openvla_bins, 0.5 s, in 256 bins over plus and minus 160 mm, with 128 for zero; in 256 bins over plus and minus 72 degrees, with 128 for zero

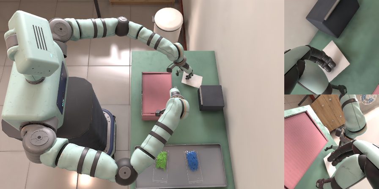R 146 24 1033, 16 35 92, 1 -94 35, 40, tips 13 13 104, 18 65 105, 4 66 105. L 222 -102 1250, -14 37 92, -96 -27 -4, 40, tips 12 -12 104, 18 -65 105, 3 -65 105. Camera 1152, 1 -38 -93

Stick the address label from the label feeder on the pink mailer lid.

128 128 128 128 128 128 126 128 128 128 128 128 128 128 128 128 130 124 118 128 128 128 126 128 128 128 128 128 128 129 127 128
